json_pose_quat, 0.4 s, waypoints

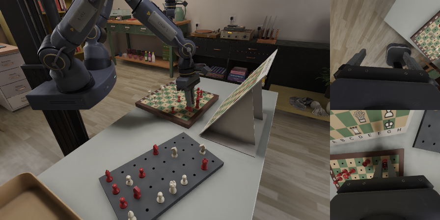R 583 -234 87, 14 -11 -98, -59 -81 0, 13. L 504 309 289, 0 0 -100, 0 -100 0, 110. Base. Camera 492 -877 468, -3 84 -55, 100 2 -2
{"right": {"position": [0.583, -0.234, 0.087], "rotation": [0.028, 0.946, -0.310, 0.085], "gripper": 0.013}, "left": {"position": [0.504, 0.309, 0.289], "rotation": [0.000, 1.000, 0.000, -0.001], "gripper": 0.110}, "base": [0.000, 0.000, 0.000]}

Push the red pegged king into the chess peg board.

{"right": {"position": [0.582, -0.234, 0.082], "gripper": 0.000}}
